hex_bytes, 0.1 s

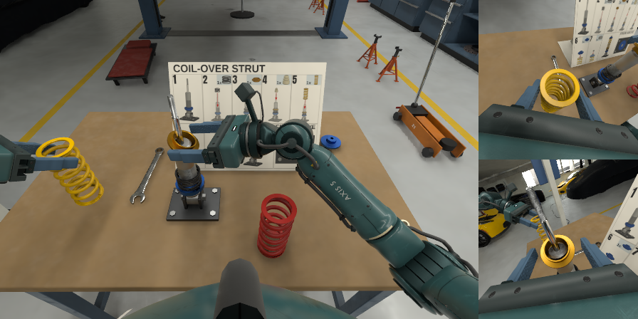R -104 301 353, -95 22 23, 26 9 96, 84. L -355 321 330, 39 65 65, 86 0 -51, 64. Base. Head 0 45. Camera 521, 0 71 71, 100 0 0

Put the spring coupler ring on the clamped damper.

8047FD7FD80080080098D800800800800800800814800800800800800
